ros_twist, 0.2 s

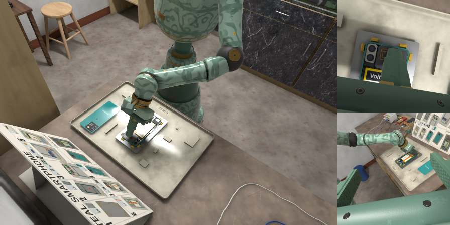R 406 -69 436, 4 95 -30, 99 -7 -10, 110. L 506 421 46, 47 19 -86, 38 -93 0, 0. Camera 662 890 748, -36 -53 -77, -86 50 6

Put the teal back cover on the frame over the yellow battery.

right_twist: {linear: {x: 0.000, y: 0.000, z: 0.000}, angular: {x: 0.00, y: 0.00, z: 0.00}}
right_gripper: {position: 0.110}
left_twist: {linear: {x: 0.003, y: 0.001, z: 0.008}, angular: {x: 0.00, y: 0.00, z: 0.00}}
left_gripper: {position: 0.000}
